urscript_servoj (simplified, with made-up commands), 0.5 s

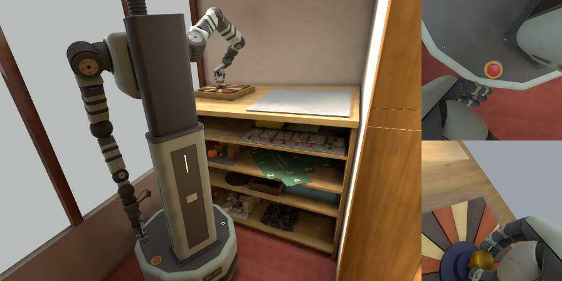R joints 134 44 -57 79 -67 -26 -58, 384 -546 891, -1 -1 -100, 84 55 -1, 23, tips 13 20 104, 20 55 105, 5 56 105, -8 36 47. L joints 25 3 6 56 4 1 -6, -78 202 419, -92 0 -39, -39 -1 92, 81, tips 13 10 103, 18 -89 104, 3 -90 105, -11 -90 102. Torso joints 690. Base. Camera -874 279 1144, 80 -45 -40, -53 -84 -10
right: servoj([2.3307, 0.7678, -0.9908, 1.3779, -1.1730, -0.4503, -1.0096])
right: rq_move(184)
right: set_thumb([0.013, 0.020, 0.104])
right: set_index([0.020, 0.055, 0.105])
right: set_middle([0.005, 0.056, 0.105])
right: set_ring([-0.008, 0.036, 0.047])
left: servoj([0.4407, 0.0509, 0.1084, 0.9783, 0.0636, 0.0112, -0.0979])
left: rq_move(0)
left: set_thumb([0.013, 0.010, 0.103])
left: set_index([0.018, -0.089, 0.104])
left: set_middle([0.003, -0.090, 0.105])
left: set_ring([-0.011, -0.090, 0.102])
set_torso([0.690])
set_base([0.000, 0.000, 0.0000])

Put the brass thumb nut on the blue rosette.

right: servoj([2.2997, 0.7855, -0.9660, 1.3679, -1.1623, -0.4367, -1.0234])
right: rq_move(230)
right: set_thumb([0.014, 0.031, 0.102])
right: set_index([0.019, 0.049, 0.104])
right: set_middle([0.005, 0.052, 0.103])
set_base([0.000, 0.000, 0.0002])
